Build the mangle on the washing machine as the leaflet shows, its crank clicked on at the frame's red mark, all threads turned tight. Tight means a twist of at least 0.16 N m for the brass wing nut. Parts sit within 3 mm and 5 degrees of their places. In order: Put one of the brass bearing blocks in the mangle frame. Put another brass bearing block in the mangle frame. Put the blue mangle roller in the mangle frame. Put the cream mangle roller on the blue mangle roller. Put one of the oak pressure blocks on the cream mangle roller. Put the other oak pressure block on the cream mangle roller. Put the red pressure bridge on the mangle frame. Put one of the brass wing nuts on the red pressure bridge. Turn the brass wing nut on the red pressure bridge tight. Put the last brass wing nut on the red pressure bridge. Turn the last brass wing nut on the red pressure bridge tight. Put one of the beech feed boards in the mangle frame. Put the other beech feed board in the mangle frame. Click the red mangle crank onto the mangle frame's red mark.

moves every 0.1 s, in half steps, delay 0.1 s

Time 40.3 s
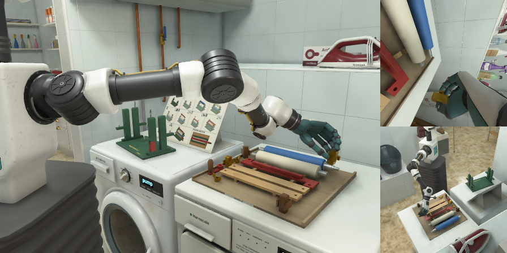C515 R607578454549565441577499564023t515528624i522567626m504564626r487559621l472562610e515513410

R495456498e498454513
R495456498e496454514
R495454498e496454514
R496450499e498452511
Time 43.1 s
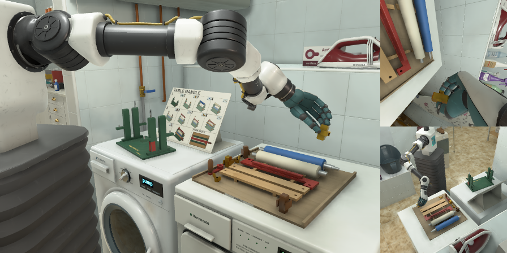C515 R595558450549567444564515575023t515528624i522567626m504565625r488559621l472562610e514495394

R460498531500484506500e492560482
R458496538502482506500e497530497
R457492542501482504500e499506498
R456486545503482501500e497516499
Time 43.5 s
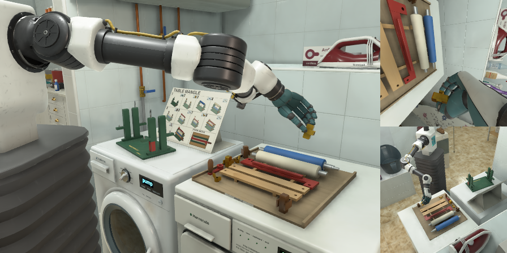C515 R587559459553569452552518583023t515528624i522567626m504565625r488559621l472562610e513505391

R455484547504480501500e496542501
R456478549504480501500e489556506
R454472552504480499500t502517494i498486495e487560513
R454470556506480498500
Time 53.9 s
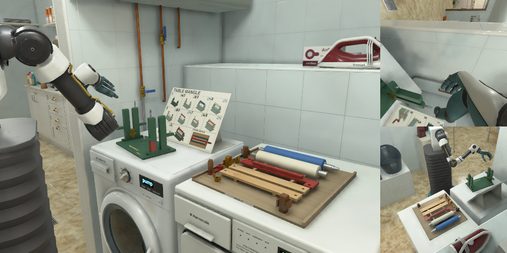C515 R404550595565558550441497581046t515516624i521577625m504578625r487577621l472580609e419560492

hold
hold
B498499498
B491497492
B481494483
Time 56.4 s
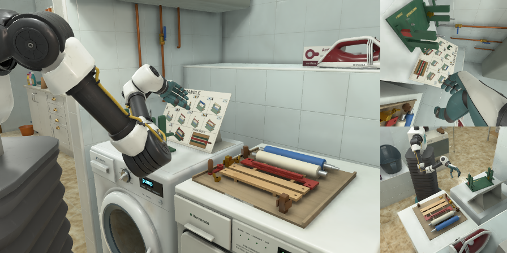C515 R494550514578558523474497596046t515516624i521577625m504578625r487577621l472580609e471560413

hold
hold
R502500516488490502500
R508504528476482502500
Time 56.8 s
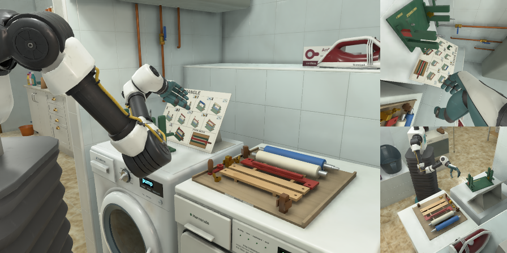C515 R494550514578558523474497596046t515516624i521577625m504578625r487577621l472580609e471560413

R516516524472478504500
R522530512472480506500
R528536502472480508500
R530540496474480510500
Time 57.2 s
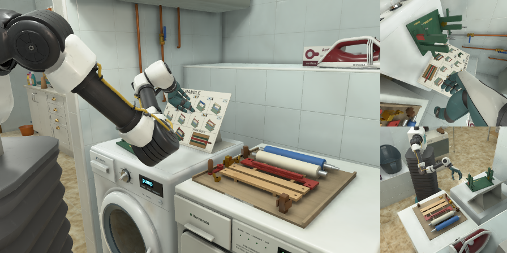C515 R498556519572566522458516590046t515516624i521577625m504578625r487577621l472580609e476554418

R534544490474480514500
R536548486476480516500
R542548482478480518500
R546552476480480522500
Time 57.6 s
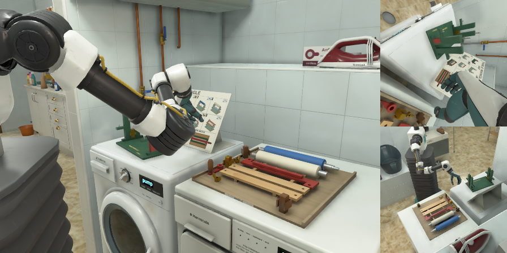C515 R506567517562576519443527578046t515516624i521577625m504578625r487577621l472580609e486547416

R552552470484482526500
R556552464488486530500
R564546462496490534500
R568544464504494534500
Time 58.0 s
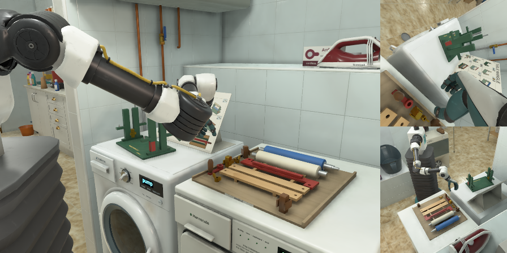C515 R517579510544589516429523567046t515516624i521577625m504578625r487578621l472580609e496536412

R570544470512500530500
R564546478518504526500
R536528488514504516500
hold
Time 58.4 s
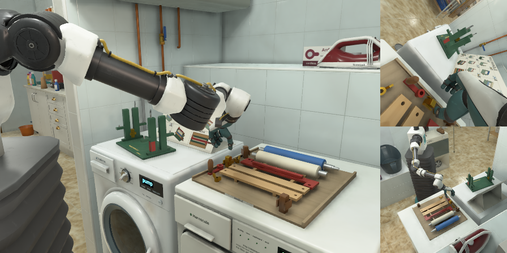C515 R532590505524594524427501569046t515516624i521577625m504578625r487577621l472580609e500529410

hold
R496494498
hold
hold
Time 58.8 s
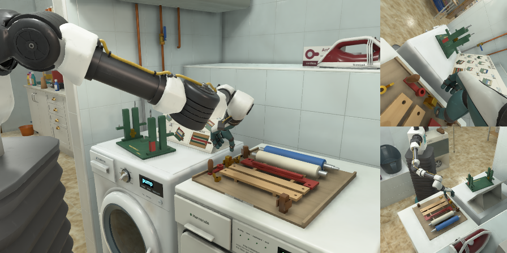C515 R532590505524594525427500569046t515516624i521577625m504578625r487578621l472580609e500529410

R504520502500502500500
R510544506500504500500
R506554508
R504548508
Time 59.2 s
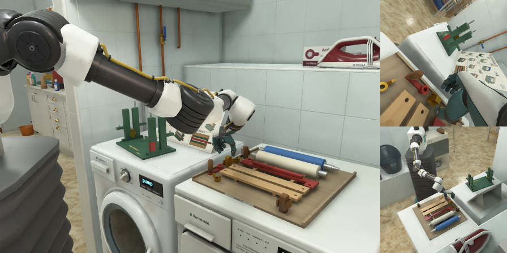C515 R534596506524594525428499570046t515516624i521577625m504578625r487578621l472580609e497532414

R502540504
R500528502
R498512498
hold
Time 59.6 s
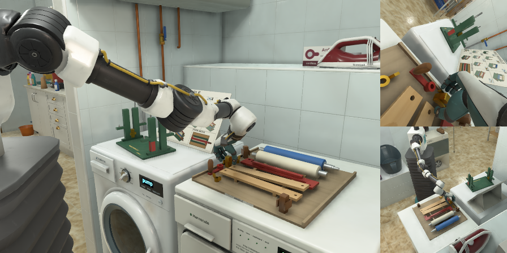C515 R535604508524594525428500570046t515516624i521577625m504578625r487578621l472580609e491534425

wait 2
Rt501500500
hold
R494494494
R494492492
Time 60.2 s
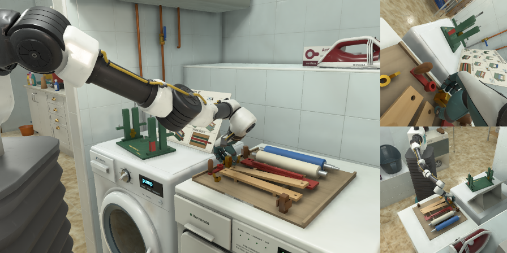C515 R535605508524594525428500570046t515517624i521577625m504578625r487578621l472580609e490534426

hold
Rt501499500
R494496496
Rt501502500i500498500m500498500r500498500l500496500
Rt500505500i500495500m500495500r500495500l500493500
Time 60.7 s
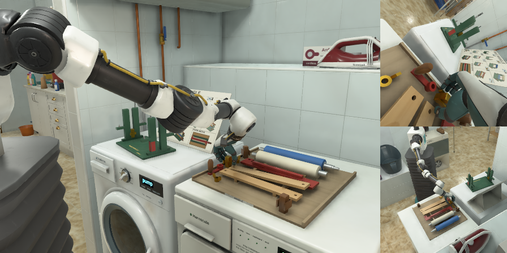C515 R535605507524594525428500570046t515517624i521577625m504578625r487578621l472580609e491535424

Rl500493500
Rt500504500i500496500m500495500r500495500l501494500
Rt500504500i500496500m500495500r500495500l501494500
Rt500504500i500496500m500495500r500495500l500495500
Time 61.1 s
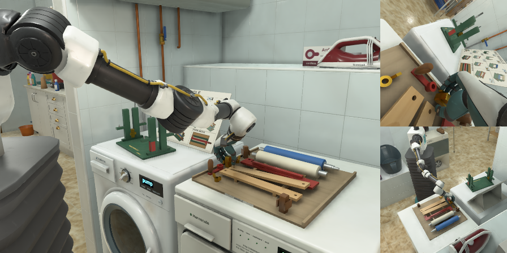C515 R535605507524594525428500570038t515520624i521573625m504573625r487573621l472573609e491535424

Rt501504500i500496500m500495500r500495500l500495500
Rt501504500i500496500m500501500r500495500l500496500
Rt500504500i500495500m500501500r500495500l500495500
R496496496t501503499i500498499m500498499l500499500
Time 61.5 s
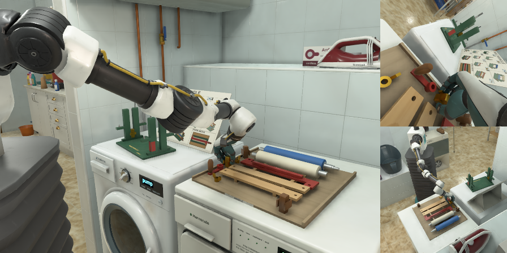C515 R535605507524594525428500570028t515525624i521568625m504568625r487566621l472565609e491535424

Rt501510497i500495498m500495499
Rt502518495i499491498m500494499
Rt502518495i499490498
R496480496t502518495m500494498
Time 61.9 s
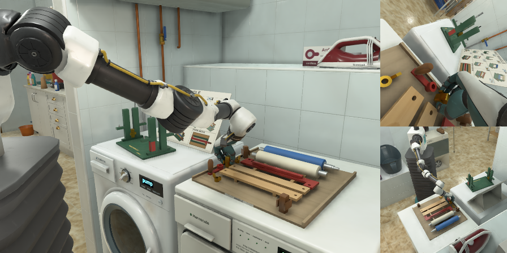C515 R535605507524594525428500570025t515527624i521567625m504567625r487563621l472564609e491535424

R496462496i500488497m500493498r500498500l500499500
R498438498
R496416496
R496402496
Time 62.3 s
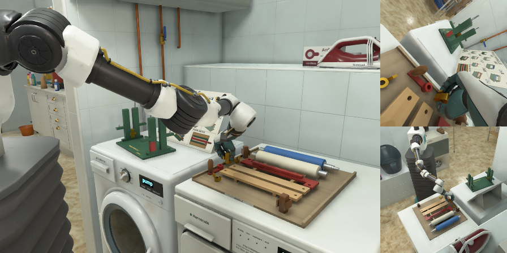C515 R535599507524594525428500570024t515528624i521567626m504567626r487561621l472563609e494534419

R496400496
R494396500
R488396502
R468404514
